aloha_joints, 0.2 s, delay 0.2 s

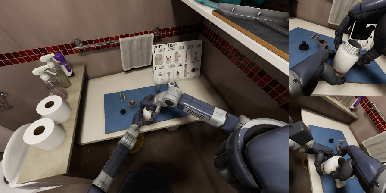R joints 63 51 -99 106 46 -57 4, 447 -126 922, 2 -3 -100, 74 67 -1, 52, tips 15 12 124, 24 79 125, 6 80 125, -10 43 56, -22 42 51. L joints 78 -4 -116 76 -23 -14 90, 450 -128 839, 21 -81 -55, -97 -25 0, 67, tips 15 -6 124, 24 -87 126, 6 -88 125, -10 -41 66, -22 -39 59. Torso joints 666. Base. Head -14 52. Camera 105 -20 1520, 60 -15 -79, -24 -97 0
[1.368, -0.063, -2.029, 1.324, -0.403, -0.248, 1.575, 0.69, 0.015, -0.006, 0.124, 0.024, -0.087, 0.126, 0.006, -0.088, 0.125, -0.010, -0.041, 0.066, -0.022, -0.039, 0.059, 1.099, 0.897, -1.732, 1.858, 0.805, -0.994, 0.064, 0.54, 0.015, 0.012, 0.124, 0.024, 0.079, 0.125, 0.006, 0.080, 0.125, -0.010, 0.043, 0.056, -0.022, 0.042, 0.051, 0.666, 0.000, 0.000, 0.000, -0.246, 0.908]

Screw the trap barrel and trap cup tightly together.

[1.367, -0.062, -2.029, 1.324, -0.404, -0.249, 1.575, 0.69, 0.015, -0.005, 0.124, 0.024, -0.087, 0.126, 0.006, -0.088, 0.125, -0.010, -0.041, 0.065, -0.021, -0.039, 0.059, 0.956, 1.077, -1.659, 1.570, 1.576, -1.049, -0.973, 0.38, 0.018, 0.050, 0.115, 0.021, 0.060, 0.122, 0.006, 0.061, 0.120, -0.010, 0.042, 0.056, -0.021, 0.041, 0.051, 0.666, 0.000, 0.000, 0.000, -0.243, 0.908]
